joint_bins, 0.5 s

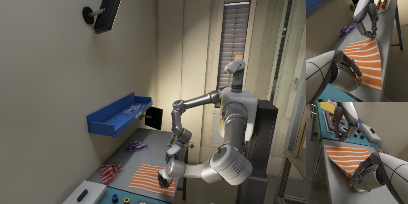R joints 71 15 -88 103 -147 64 -109, 420 162 70, 0 0 -100, 72 70 -1, 0, tips 19 50 134, 24 66 134, 7 59 136, -11 58 132. L joints 14 88 -64 127 28 -18 33, 416 360 66, 0 0 -100, -72 69 0, 0, tips 18 -48 132, 25 -67 135, 6 -55 135, -11 -59 131. Torso joints 852. Base. Camera 216 1178 831, 31 -91 -28, -95 -32 -1

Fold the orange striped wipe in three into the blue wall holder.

127 124 126 121 125 125 126 0 128 128 128 128 128 128 128 128 128 128 128 128 105 107 139 122 102 125 132 90 126 138 128 128 123 129 128 117 128 128 119 128 128 128 128 128
